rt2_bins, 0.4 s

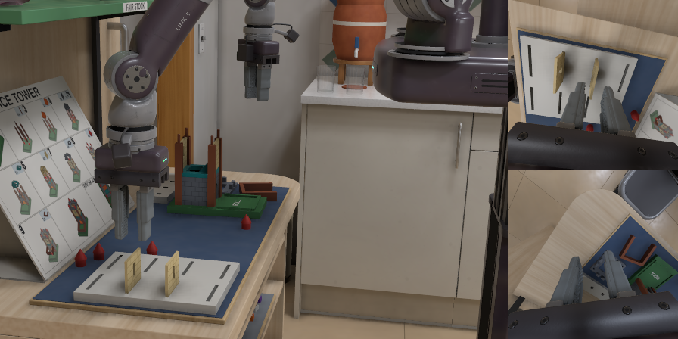R 420 -236 209, 1 0 -100, -76 65 -1, 32. L 471 460 109, 0 0 -100, 100 1 0, 24. Base. Camera 112 1452 467, 18 -95 -25, -98 -19 2

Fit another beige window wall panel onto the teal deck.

0 128 128 128 128 128 128 168 128 130 125 128 128 128 189 128 128 128
